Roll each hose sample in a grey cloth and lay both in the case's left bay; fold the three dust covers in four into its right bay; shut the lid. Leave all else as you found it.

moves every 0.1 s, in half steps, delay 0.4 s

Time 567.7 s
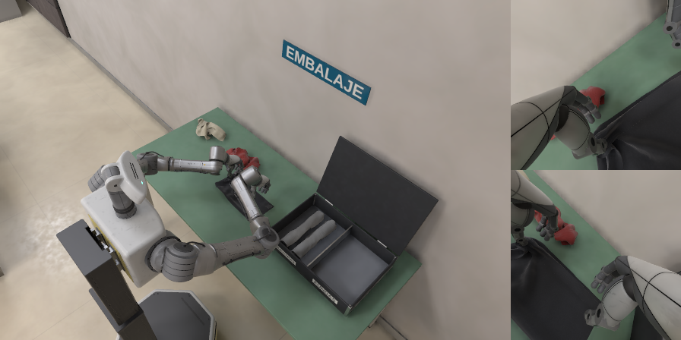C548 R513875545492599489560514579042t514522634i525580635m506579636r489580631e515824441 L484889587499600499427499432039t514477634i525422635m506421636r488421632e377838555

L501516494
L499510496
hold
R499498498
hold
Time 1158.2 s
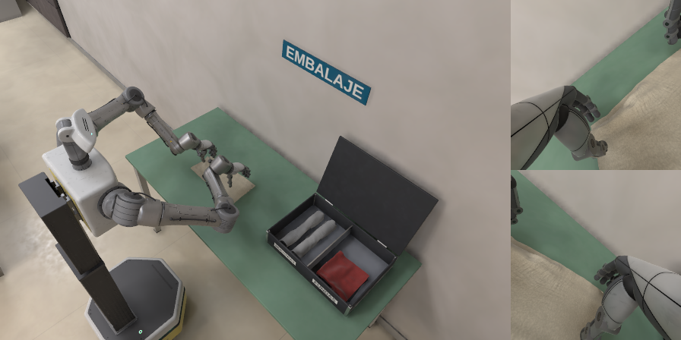C548 R486883574505600497572498569091t510498634i525604635m506605635r489606632e475821469 L444887617498600503429501430047t513480634i524418635m506417635r489417631e355787620

L499530498
L499520498
L499512498
L498510497
L499508498
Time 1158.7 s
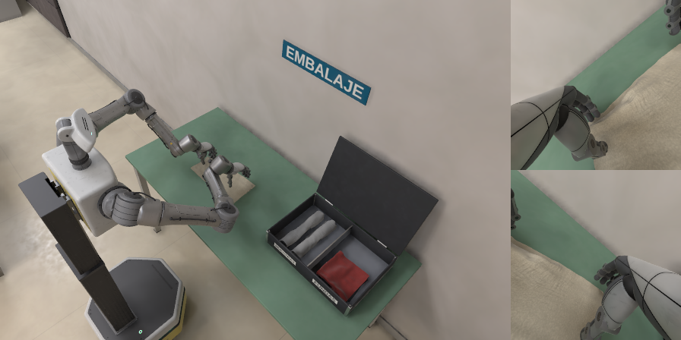C548 R486883574505600497572499569091t510498634i525604635m506605635r489606632e475821469 L443894617497600503429501430047t513481634i524417635m506417635r489417631e356792618

L499504498
L497504500
Li501499500
hold
Lt500502500i501497501m500497501r500499500
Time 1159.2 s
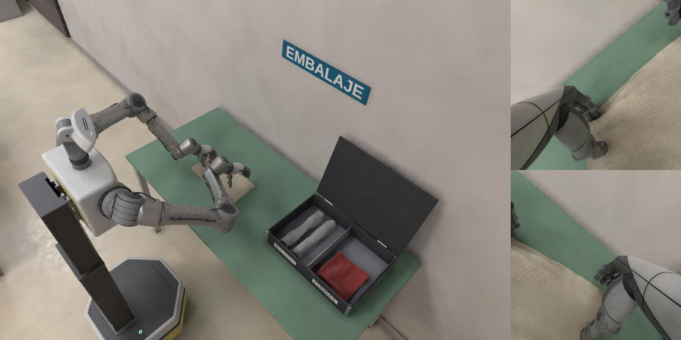C548 R486883574505600497572498569091t510498634i525604635m506605635r489606632e475821469 L444897617498600504429501429046t513481634i524418635m506418635r489417631e356795618

L500502500t499506500i501493501m500493501r500495500
L501502502t498511500i501488501m500488501r500492500
L502504503t498512500i500484500m500484500r500489500
L502504503t498511500i500481499m500482499r500489500
L502504503t498510500i500481498m500481499r500489500
L501502504t498512499i500481497m500481498r500489500
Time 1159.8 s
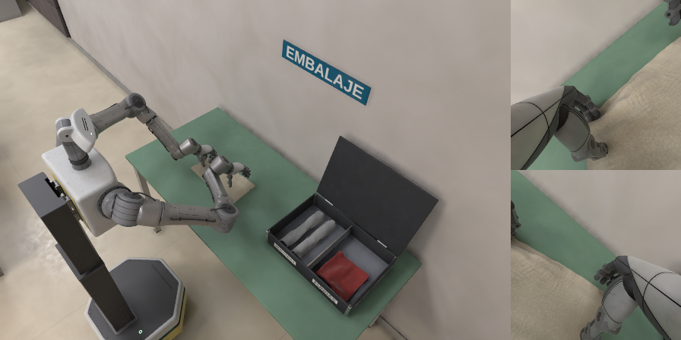C548 R486883574505600497572498569091t510498634i525604635m506605635r489606632e475821469 L444897618498600504429502430057t513486634i525413636m506413636r489412631e356795618

L501502504t498515499i500490499m500481498r500489500
L502500503t498513498i500500501m500497500
L501498502t499509498i500506502m500506501
L501498502t499505499m500509502e509500496
L502498503t500501500m500505501e511498495
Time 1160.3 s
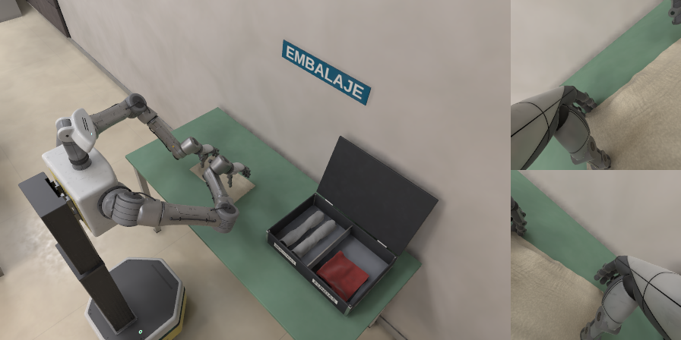C548 R486883574505600497572499569091t510498634i525604635m506605635r489606632e475821469 L445897619498600503429501429102t510503634i525385633m506385634r489395631e357795617

L503498505t501496501
L502498503t501494501m500501500
L501496502t501495501
L501488502
L501478502t501496500i500502500m500502500r500502500
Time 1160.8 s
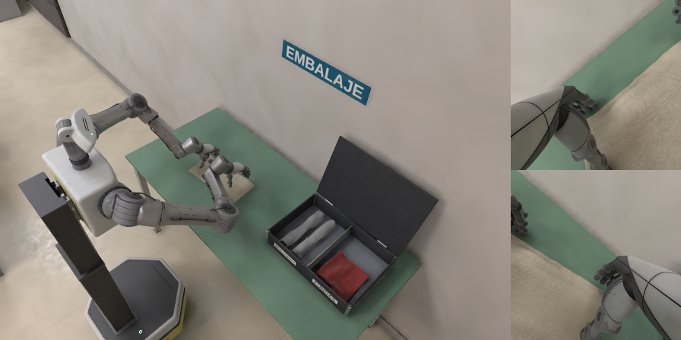C548 R486883574505600497572498569091t510498634i525604635m506605635r489606632e475821469 L446897620498600503429501430104t509511633i525391635m506391635r489391631e358795617

L500462500t500496501m500501500r500504500
L500446497t500488502i499506502m500504501r500506500
L499430496t500499500i500501500m500501500r500501500e499450508
L499428496m500502500e497444507
R499498498 L498454497i500499499e506464501
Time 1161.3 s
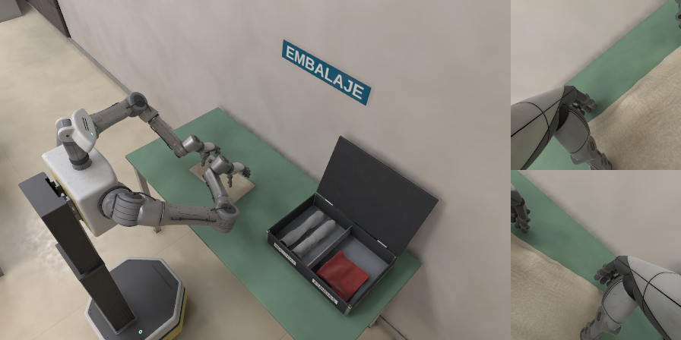C548 R486883574505600497572499569091t510498634i525604635m506605635r489606632e475821469 L447893621498600504429501430095t510504634i525393635m506392635r489393631e357792617

L499484498e508488497
Lt500501500e503504498
L499500498
hold
hold
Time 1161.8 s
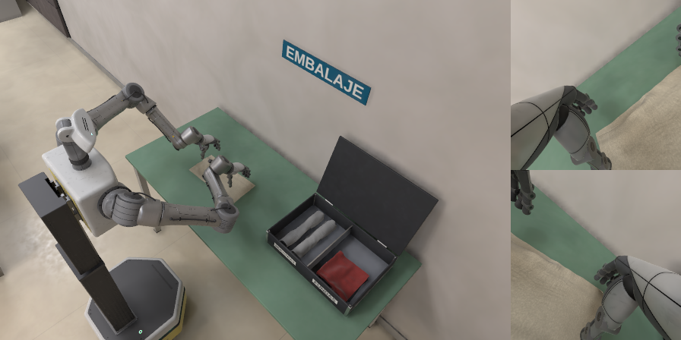C548 R486883574505600497572498569091t510498634i525604635m506605635r489606632e475821469 L447880620498600504429501429092t510503634i525395636m506395635r489394631e357781619

hold
R499494506500484500500t500503500i500497500m500497500r500497500 L496494488500512500500t501497500i500503500m500504500r500503500
R499488516500470500500t501506500i500493500m500493500r500494500 L497492478500526500500t501493500i500506500m500507500r500507500
R500484517500466503500t501509500i500490500m500490500r500491500 L497490475500530500500t502490500i500509500m500510500r500510500
R500486517500466503500t502510500i500489500m500489500r500490500 L497490475500530500500t502489500i500510500m500511500r500511500
R500486517501464502500t502511500i500489500m500489500r500489500 L497490475498530501500t502489500i500511500m500511500r500511500e497488502
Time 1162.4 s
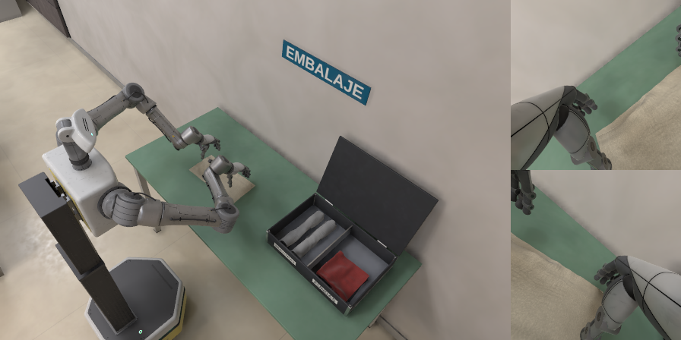C548 R486883574505600497571499570091t510498634i525604635m506604635r489606632e476821469 L447880620498600504428501430093t510503634i525395636m506395635r489394631e356781620

R500488517501464502500t502511500i500490500m500489500r500489500 L498492477497530500500t502489500i500511500m500511500r500511500e498486501
R500486517501466502500t501509500i500495500m500495500r500495500 L497490475499530498500t501496500i500509500m500505500r500505500
R499486516501466502500t501503500i500496500m500496500r500495500e509460520 L497490475500530500500t500497500i500504500m500505500r500505500
R499486516500466503500t500498500i500499500m500499500r500497500e508458521 L497492475498530501500t500497500i500503500
R500486517500466503500t500504500i500495500m500497500e504462527 L498490477498530501500t500494500i500503500
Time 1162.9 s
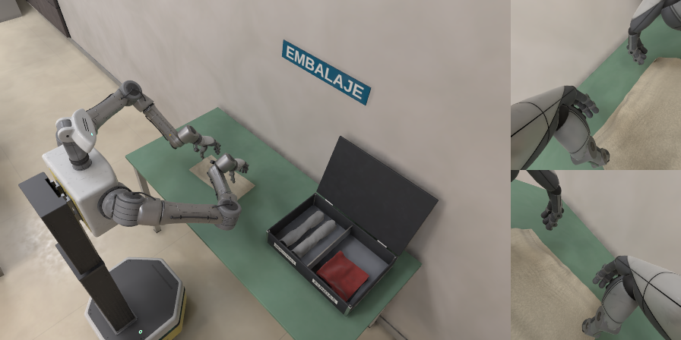C548 R486880580504600498544500590062t512511634i525589635m506590635r489591632e479814470 L447878613498600504412500453063t512489634i525409636m506410635r489409631e353778621

R500486517501464502500t500501500i500499500m500499500 L497490475500530500500t500500501i500501500
R500486517501464502500t500504500i500498500m500498500 L497490475499530498500t500499500i500501500
R500486517500466500500t500499500i500502500m500501500 L495492476498530501500i500499500
R497486517500466500500i500501500 L497492475500528500500
R490496517501468502500t500499500m500501500 L504498470500528500500
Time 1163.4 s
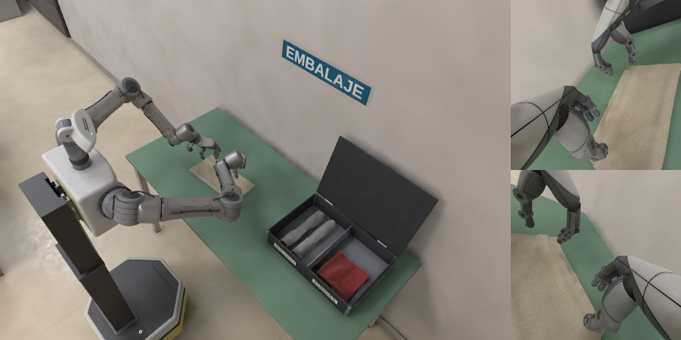C548 R487877585503600499512500599050t513517634i525583636m506584635r489585632e481803475 L447875607499600504402500481049t513482634i525417636m506416635r489416631e352774621

R482508515500470500500 L506508467500530500500
R476514515500470500500 L507514465499530498500
R476514515500470500500 L506516464500530497500
R476514515502470499500 L507514465502530499500
R476514515502468499500 L507514465502530499500
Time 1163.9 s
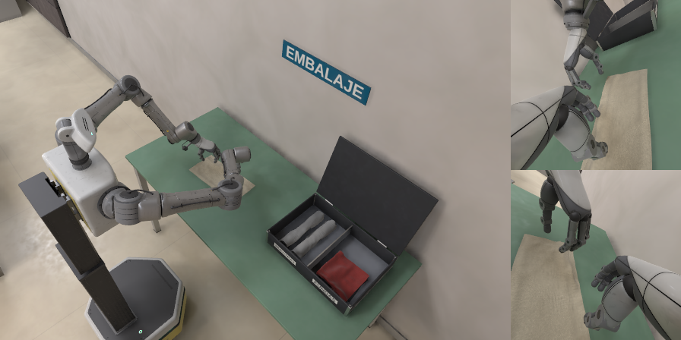C548 R486875590502600501480500598050t513517634i525583636m506584635r489585632e479798483 L448875600500600504400500509049t513482634i525416636m506416635r489416631e355771620

R478514513500468500500 L509514464502530499500
R478514513500470500500 L508514463500530500500
R476514515502470499500 L509514464500530500500
R476514515500470497500 L507514465500530497500
R476512515500470497500 L507514465500532497500
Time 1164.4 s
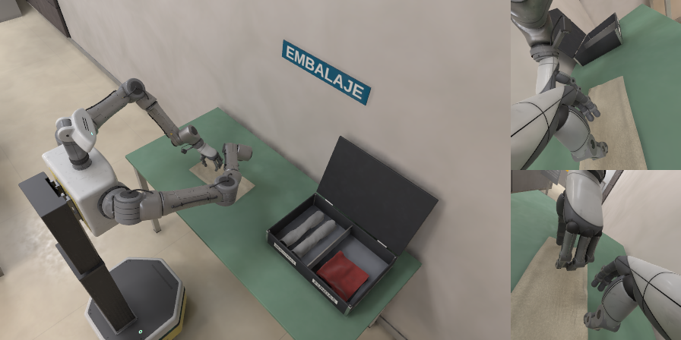C548 R480880595501600502452499588050t513518634i525583636m506584635r489585632e473804493 L450879590503600505407501538049t513482634i525416636m506416635r489416631e361774617

R478510513502472499500 L506514467502528499500
R485506506500484500500 L504506478502516499500
L501500492500506500500
hold
hold
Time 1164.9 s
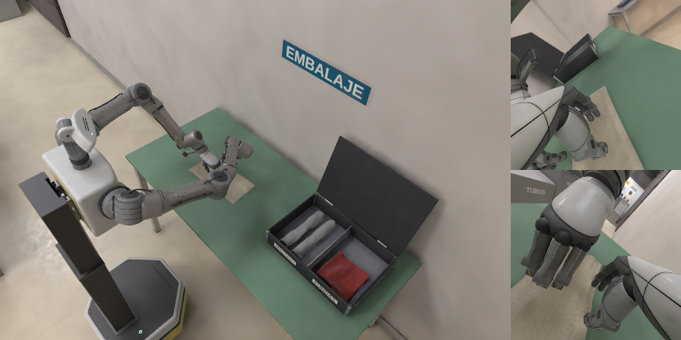C548 R474884600501600503429499570050t513518634i525583636m506584635r489585632e463808505 L453884581506600504422502563049t513482634i525416636m506416635r489416631e369776611

R498496497
hold
R495504496 L496506501
R494518495 L494520502500502500500
R494528495500502500500 L494530502500504500500
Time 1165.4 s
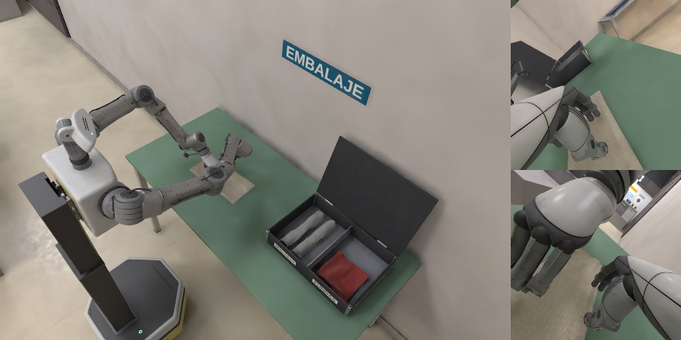C548 R473885600501600503426499567050t513518634i525583636m506584635r489585632e462808507 L454884579506600504426502567049t513482634i525416636m506416635r489416631e370776611

R494530495502504499500 L495534503502504499500
R494530495502506499500 L494534502502504499500
R494528495 L494532502500504500500
R494520495500502500500 L496524501
hold
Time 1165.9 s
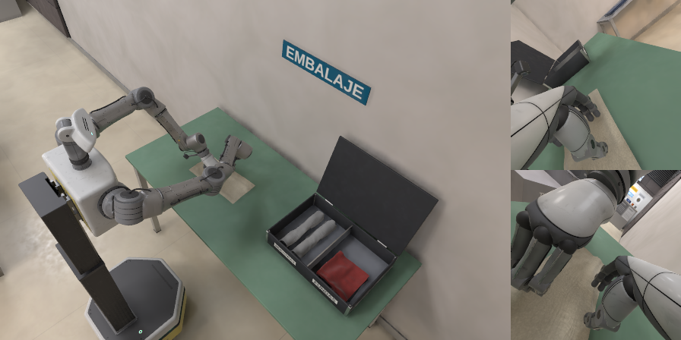C548 R472890600501600503426499568050t513518634i525583635m506584635r489585632e459811508 L453889580506600504427502568049t513482634i525416636m506416635r489416631e370781610

hold
R497496495
hold
L497498500
hold
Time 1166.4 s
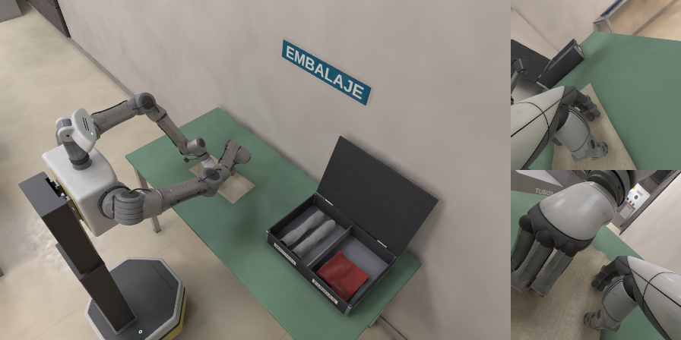C548 R472896600501600503428498570050t513518634i525583636m506584635r489585632e457813510 L452896581506600504428502570049t513482634i525416636m506416635r489416631e370786610

R494498495 L499500498
R495500493 L499502498
R495502493 L499504498
R497502495 L499506498
R497502495 L499506498
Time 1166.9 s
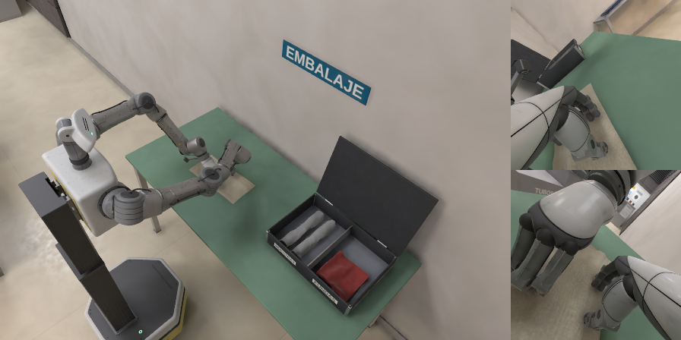C548 R472896600501600503428498570050t513518634i525583635m506584635r489585632e456813510 L452896581506600504428502570049t513482634i525416636m506416635r489416631e370786610

Rt500501500 L497506500
hold
L499506498
Lt500501500
Ri500501500
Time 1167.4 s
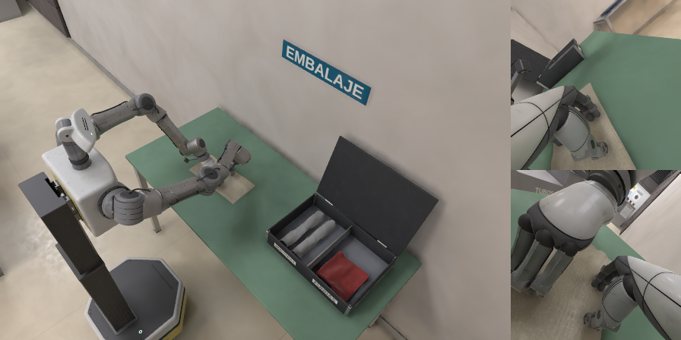C548 R472897600501600504428499570050t513517634i525583635m506584635r489585632e454813512 L453897581506600504428502570049t513482634i525417636m506416635r489416631e370788610

hold
Li501499500
Rt500502500i500499500m500499500r500499500 Lt500499500i501501500m500501500r500501500
Rt501505500i500495500m500495500r500495500 Lt501496500i500504500m500504500r500505500
Lt501495500i500505500m500505500
Ri500495500m500495500r500494500 L496504498m500505500r500505500
Rt501504500i500495500m500495500r500494500 Lt501496500i500505500m500505500r500505500
R495502493t501504500i500495500m500495500r500494500 Lt501496500i500505500m500505500r500505500
Rt501504500i500495500m500495500r500494500 Li500505500m500505500r500505500
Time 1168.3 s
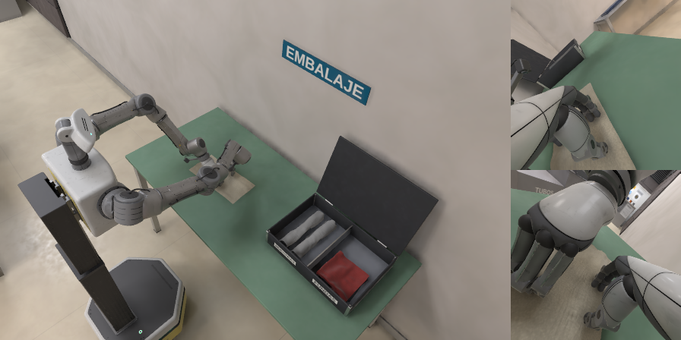C548 R472897600502600503428499570045t513519634i525580635m506580635r489581632e454813512 L453897581506600503428502570045t514480634i525418635m506420635r489419631e371788610

Rt501505500i500495500m500495500r500494500 Lt501496500i500505500m500505500r500505500
Ri500495500m500495500r500494500 Lt501496500i500505500m500505500r500505500
Rt501505500i500495500m500495500r500494500 Li500505500m500505500r500505500
Rt501505500i500495500m500495500r500494500 Lt501496500i500505500m500505500r500505500
Rt501505500i500495500m500495500r500494500 Lt501496500i500505500m500505500r500505500
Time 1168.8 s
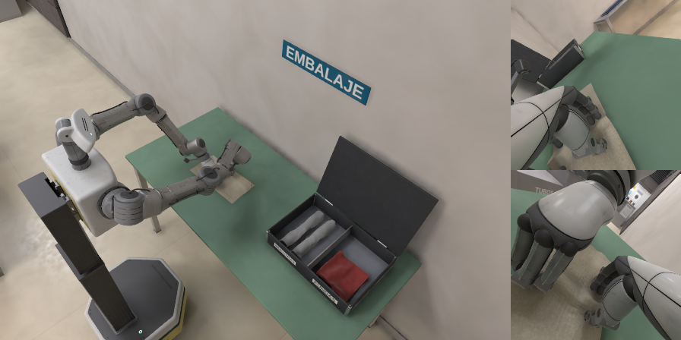C548 R472897601502600503428499570035t514522634i525574635m506574635r489572632e454813512 L453897580506600503428502570034t514476634i525424635m506426635r489427631e370788610

Rt501505500i500495500m500495500r500494500 Lt501496500i500505500m500506500r500505500
Rt501505500i500495500m500495500r500494500 Lt501495500i500505500m500506500r500505500
Rt501506500i500494500m500495500r500494500 Lt501495500i500505500m500506500r500505500
R495502493t501506500i500494500m500495500r500494499 Lt501495500i500505500m500506500r500505500
Rt501506500i500494500m500495500r500494499 Lt501495500i500505500m500506499r500505500
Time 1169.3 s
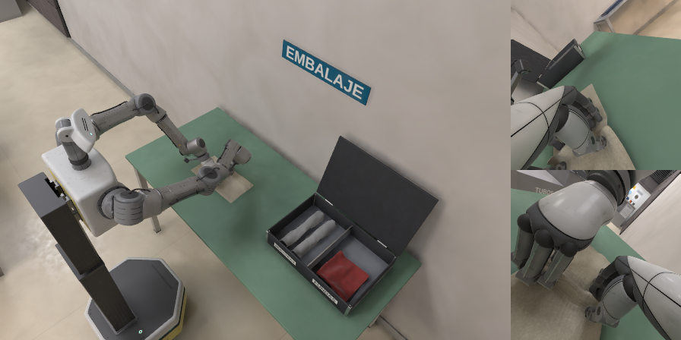C548 R472897601501600503428499570023t515527634i525567636m506566635r489563632e454813512 L453897580506600504428502570023t515471634i525431635m506434636r489434631e370788610

Rt501506500i500494500m500495500r500494500 Lt501495500i500505500m500506499r500505500
Rt501507500i500493500m500495500 Lt501495500i500505500m500506499r500506500
Rt501507500i500493499m500494500 Lt501495500i500506500m500505500r500506500
Rt501508499i500493498m500494499 Lt501494500i500506500m500505500r500505500
Rt501505499i499496499m500496499 Lt501494500i500506500m500505500
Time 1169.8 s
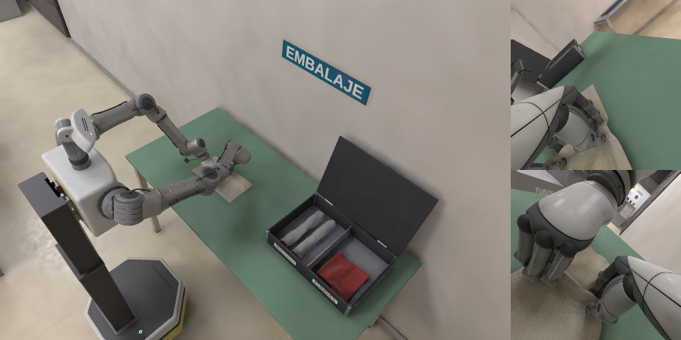C548 R472897601501600504428498570010t516533635i525559636m506559636r489554631e455813512 L453897580506600504428502570009t516465634i525438636m506442635r489442632e371788610

R495502493t502515496i498493498m500496498 Li500507499
Rt503525491i496488495m500494496 L496506501t502488496i498507497m500505497
Rt504534486i495483492m499491495 Lt503476491i497513495m499509495
R497502495t504533486 L497504500t504466486i495516493m499511494
Rt504532486 Lt504466486i496515493
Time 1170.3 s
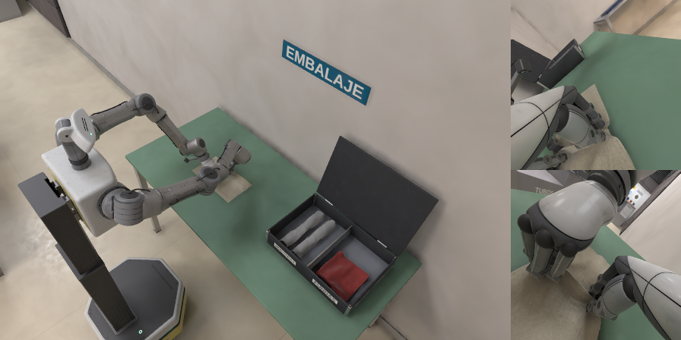C548 R472896600502600503428499570003t516536635i525554636m507555636r489551632e455813512 L453897580506600504428502570002t516463636i526444636m507446637r489448632e371787610

Rt504532487 L496504498t504466486
Rt504532487 L496506498t504466486i493511495
Rt504532487m500490495 Lt504466486i494512494
Rt504532487 Lt504467486i496514494
Rt504532487 Lt504466486
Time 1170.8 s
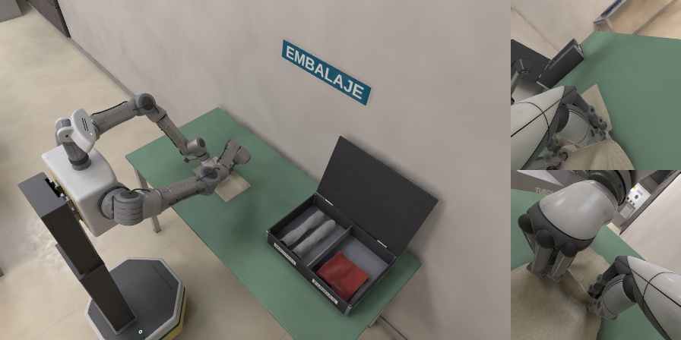C548 R472897601501600503428499570000t516537635i527553635m506555636r489552632e455813512 L453896581506600504428502570000t516461635i526450634m507446637r489448632e371787610

Rt504533487 Lt504467486
Rt504533487 Lt504467486
Rt504533487 Lt504467486
Rt504533486i493483492m498489495 L497504500t504467486
R494498492t504533486 L497502500t504467486
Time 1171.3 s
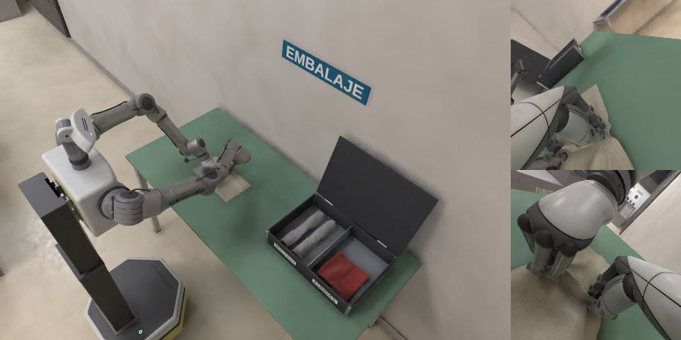C548 R472897601502600504428499570000t516538635i527553635m507556636r489552632e454813512 L453897581506600504428502570000t517460635i524448635m507447637r489448632e371787610

R493494490500502500500t504533486 L498498501t504467486
R495492489t504533486 L500494500501502502500t504467486i496516493
R496488491t504532486 L500490500t504468486
R494478492t504532486 L500480500t504468486
R494470495t504532486 L497472500t504467486
R497466495t504532486 L496470498t504467486
R498468497t504532486 L498470497t504467486
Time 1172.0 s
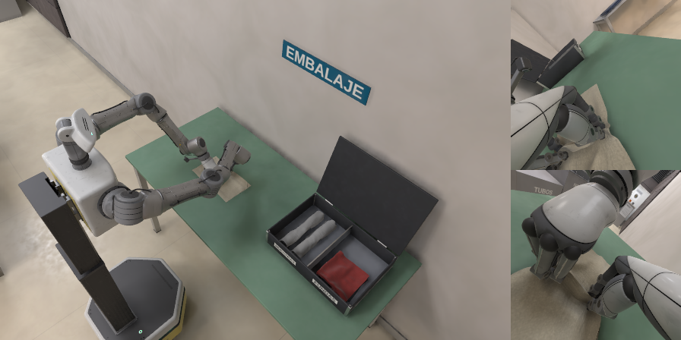C548 R472896600502600503429499570000t516538635i526554636m505555636r489552632e459814507 L453896581506600504429501571000t517460635i525448635m507446637r489448632e371785609

R498470497t504532486 L499470498t504467486
R496470498t504532486 L499470498t504467486
R498468497t504532486 L499470498t504467486
R498468497t504532486 L499470498t504467486
R498468497t504532486 L499470498t504467486
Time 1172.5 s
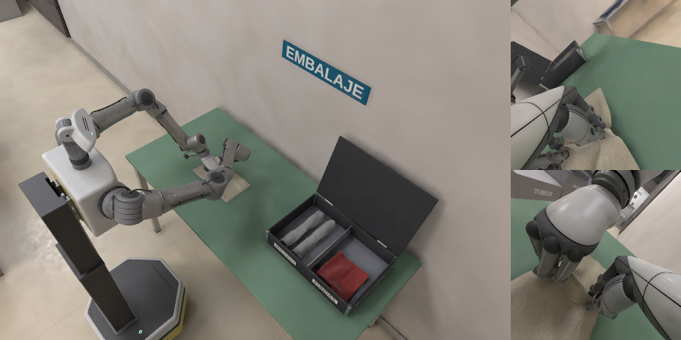C548 R471889599502600503429499570000t516538635i525554636m505555636r489551632e464811503 L453889581506600504429501570000t517459635i526448635m507446637r489448632e371778610

R498472497t504532486 L497474500t504467486
R498482497t504532486 L499484498t504467486
Rt504532486 Lt504467486
Rt504532486 L499498498t504467485
R496498498t504532486 Lt504467485
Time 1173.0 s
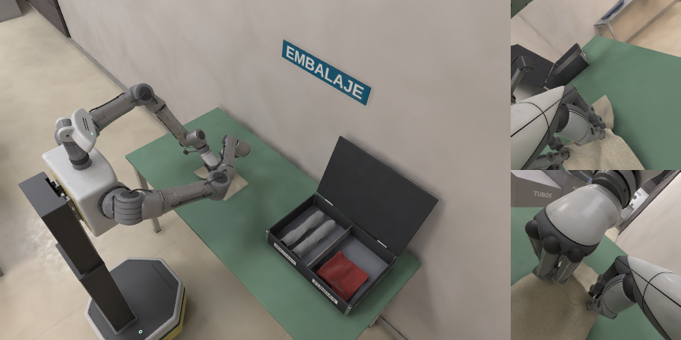C548 R471881599502600503429499570000t516538635i525554636m505555636r489551632e467807501 L453881581506600504429501570000t517459635i526448635m507446637r489448632e370771611

R496494498t504532486 L496494498t504467485
R497480495t504532486e502486506 L496482498t504467485
R497468495t504532486 L498468497t504467486
R499462496t504532486 L498462497t504467486
R496462498t504532486 L497462495t504467485
